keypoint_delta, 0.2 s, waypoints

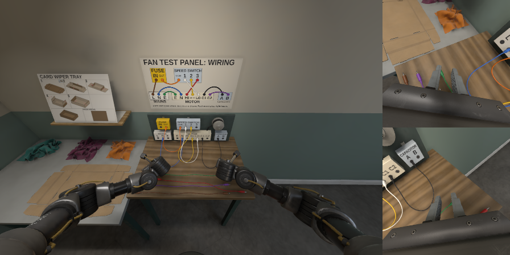R 220 643 430, 35 71 61, 87 0 -50, 24. L -260 682 442, -55 71 45, 64 0 77, 25. Base. Head 0 40. Camera 1642, 0 64 77, 100 0 0

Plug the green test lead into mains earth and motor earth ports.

R491518512525500493524500475 L500523518479501484487501468 B500500500
